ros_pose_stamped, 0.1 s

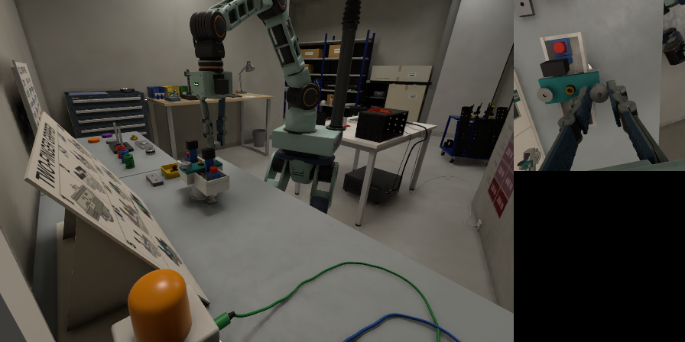R 518 -97 165, -1 0 -100, -96 28 1, 26. Base. Camera 1062 319 349, -82 -42 -38, -46 89 1
pose: {position: {x: 0.5184, y: -0.0975, z: 0.1652}, orientation: {x: 0.599, y: -0.801, z: -0.003, w: 0.006}}
gripper: {position: 0.0260}
base: {forward: 0.0000, left: 0.0000, turn_left: 0.000}

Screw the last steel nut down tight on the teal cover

pose: {position: {x: 0.5307, y: -0.0966, z: 0.1652}, orientation: {x: 0.599, y: -0.801, z: -0.001, w: 0.001}}
gripper: {position: 0.0000}
base: {forward: -0.0002, left: -0.0002, turn_left: 0.000}
